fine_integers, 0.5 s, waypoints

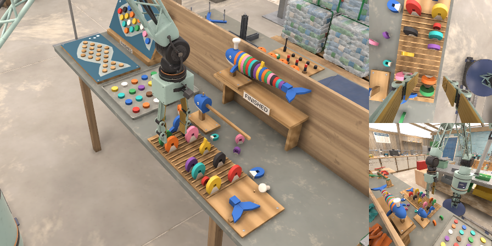R 600 -427 113, -1 0 -100, -88 47 1, 76. Base. Camera -346 -917 1027, 70 33 -63, 43 -90 0
60007,-42731,11302,16170,-26816,-125,7572,0,0,0

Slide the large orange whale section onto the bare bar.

60549,-42673,5164,16023,-27072,-42,7572,6,-2,-3
